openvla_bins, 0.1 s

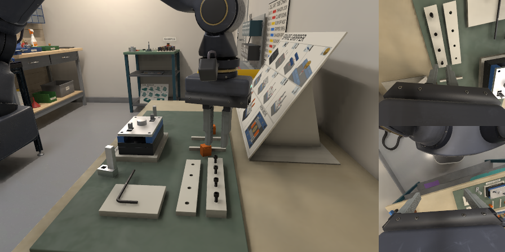R -373 -122 180, 1 93 36, 31 -34 89, 110. L 53 26 466, 1 93 36, -93 -12 35, 20. Base. Camera 266, -1 -93 -36

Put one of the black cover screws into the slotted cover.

128 128 128 128 128 128 255 128 131 129 128 128 128 46 128 128 128
